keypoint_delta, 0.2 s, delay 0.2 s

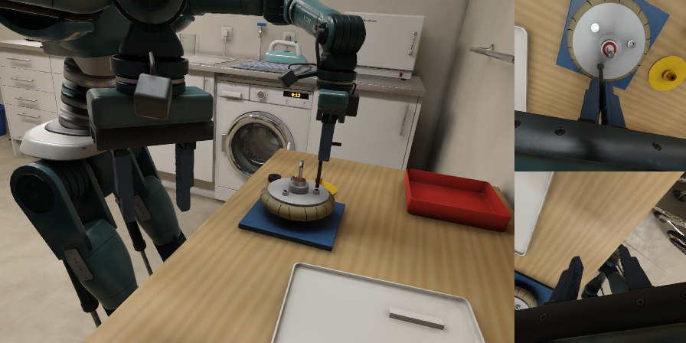R -97 189 349, 0 100 0, -87 0 -49, 49. L 140 221 639, -1 100 -1, 19 1 98, 5. Base. Camera 371, 2 38 92, 100 -6 0

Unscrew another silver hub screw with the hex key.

R500500500 L498500497512500484486500516 B500500500
